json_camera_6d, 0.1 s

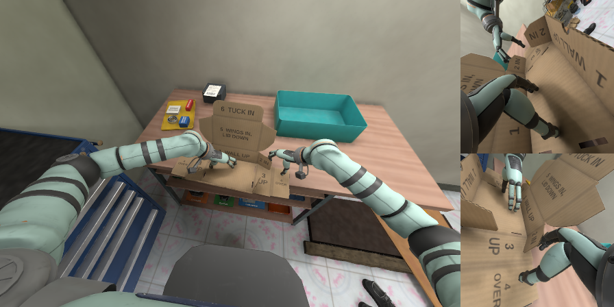R 185 53 623, -14 63 77, -58 -68 45, 60, tips 13 3 104, 17 76 105, 3 76 105. L -32 55 659, 3 46 89, -100 5 1, 81, tips 13 8 103, 18 -82 106, 3 -90 105. Base. Head 6 46. Camera 1369, -1 -61 -79
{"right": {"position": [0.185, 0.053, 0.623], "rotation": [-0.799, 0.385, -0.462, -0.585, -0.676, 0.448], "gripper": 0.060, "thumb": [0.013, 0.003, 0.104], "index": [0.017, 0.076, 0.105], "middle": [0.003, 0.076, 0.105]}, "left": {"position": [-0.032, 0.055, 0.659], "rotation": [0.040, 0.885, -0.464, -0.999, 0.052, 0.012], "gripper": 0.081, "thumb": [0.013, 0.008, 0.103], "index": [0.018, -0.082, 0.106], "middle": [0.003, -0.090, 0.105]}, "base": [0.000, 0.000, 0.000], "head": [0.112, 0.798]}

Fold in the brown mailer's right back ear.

{"right": {"position": [0.177, 0.058, 0.617], "rotation": [-0.723, 0.503, -0.474, -0.682, -0.632, 0.369], "gripper": 0.060, "thumb": [0.012, 0.004, 0.105], "index": [0.018, 0.076, 0.106], "middle": [0.004, 0.075, 0.105]}, "left": {"position": [-0.033, 0.061, 0.666], "rotation": [0.040, 0.885, -0.465, -0.999, 0.046, 0.003], "gripper": 0.067, "thumb": [0.017, 0.007, 0.103], "index": [0.019, -0.077, 0.107], "middle": [0.004, -0.089, 0.106]}, "base": [0.000, 0.000, 0.000], "head": [0.111, 0.798]}
